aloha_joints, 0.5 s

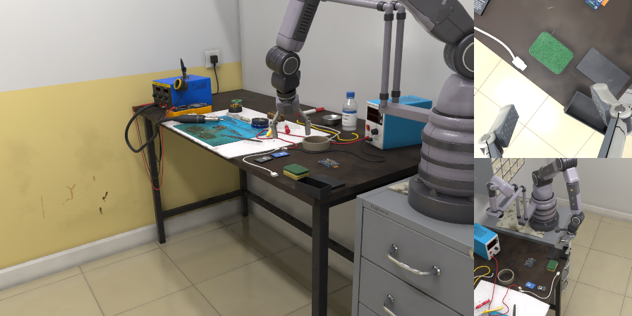R joints 42 42 117 -42 32 -56, 236 -305 891, -28 -23 -93, -79 61 9, 69. Camera 897 554 1208, -47 -82 -33, -85 52 -5
[0.726, 0.730, 2.045, -0.739, 0.558, -0.983, 0.75]

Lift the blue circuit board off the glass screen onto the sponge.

[0.915, 0.970, 1.948, -0.879, 0.807, -0.448, 0.75]
